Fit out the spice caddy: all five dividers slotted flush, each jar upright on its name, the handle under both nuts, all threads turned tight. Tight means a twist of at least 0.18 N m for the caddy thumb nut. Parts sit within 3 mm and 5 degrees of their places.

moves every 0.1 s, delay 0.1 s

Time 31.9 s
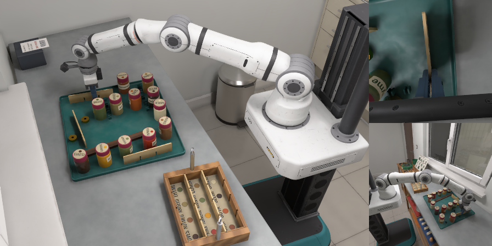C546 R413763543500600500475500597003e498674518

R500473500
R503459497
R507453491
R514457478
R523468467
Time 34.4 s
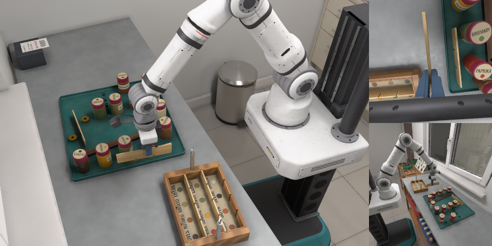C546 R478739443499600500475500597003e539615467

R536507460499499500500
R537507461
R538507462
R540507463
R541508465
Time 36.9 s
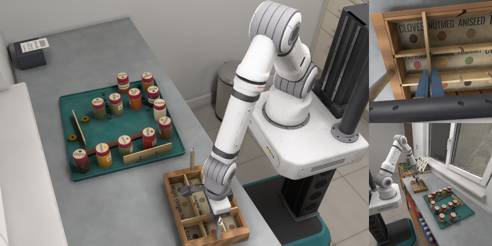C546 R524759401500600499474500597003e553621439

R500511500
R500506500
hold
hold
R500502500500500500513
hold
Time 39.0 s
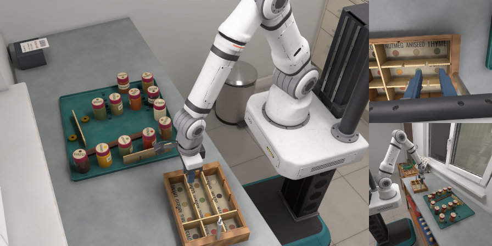C546 R503744433500600499469501595030e549610464

R469492545501498500500
R469493545501498501500
R469493545501498501500
R469493545501498500500
R469494545501498500500
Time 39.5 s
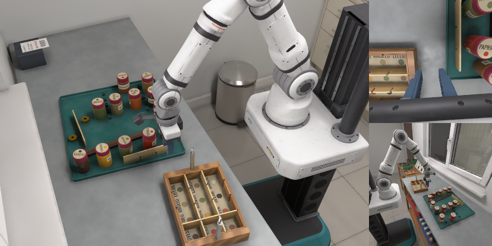C546 R486739458500600499466501594030e544610476

R473495539
R480496529500499501500
R488497518
R494499508501499500500
hold
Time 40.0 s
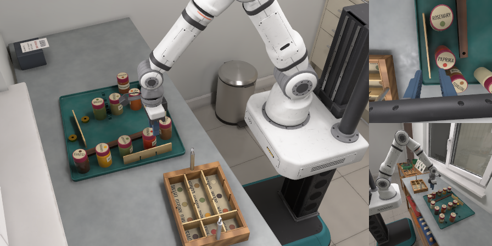C546 R477737472500600499464501593030e540611482

R500500499
hold
hold
R508508500500501500486
R515518500
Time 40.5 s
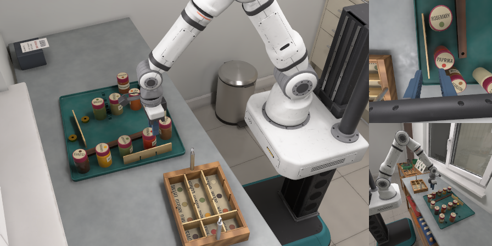C546 R477738471500600500464500593030e540611482

R516532500
R511541500
R506542500
R502536500
R501525500
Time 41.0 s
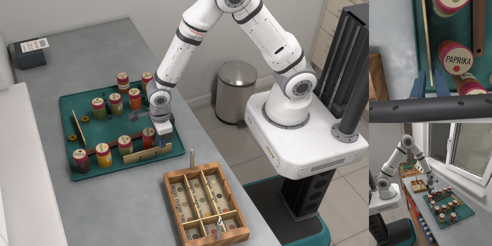C546 R483758471500600500464500593016e529619480

R500516500
R500508500
R500502500
hold
R500499500500500500484
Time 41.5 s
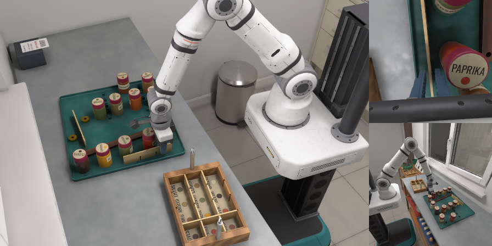C546 R483763472500600500464500593016e526622479

hold
hold
hold
hold
hold
hold
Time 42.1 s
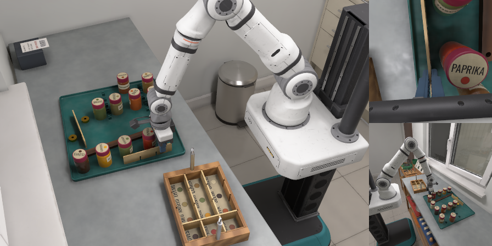C546 R483763471500600500464500593003e526622479

hold
R500487500
R500473500
R501460500
R501452499
R501448496
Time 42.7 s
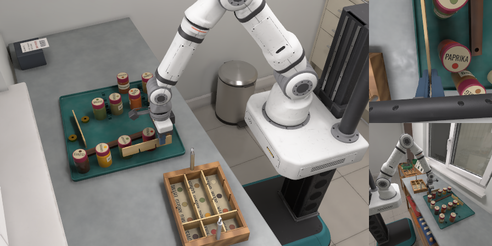C546 R483747471500600500464500593003e537613481

R503449490
R508455479500501500500
R513462469
R520473462500502500500
R525483459
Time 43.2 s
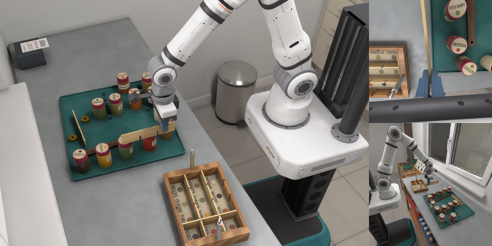C546 R489724458499600500466500594003e556604480

R530492459499502499500
R534498460499502499500
R537504462499502500500
R539508464499502500500
R540512466500502499500
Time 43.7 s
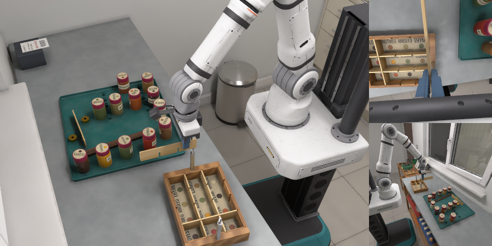C546 R507724437499600500470500595003e565602474

R539517467500502499500
R537523469499502500500
R535528471499502500500
R529535475
R523540480499501499500
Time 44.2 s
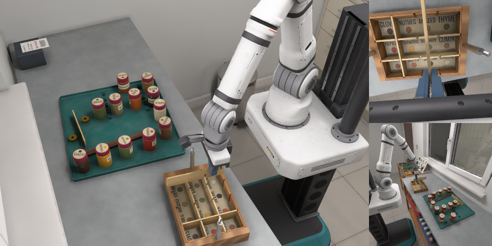C546 R526737421499600500473500596003e565605462

R514535488
R506526495
R502514499
R500505500
hold
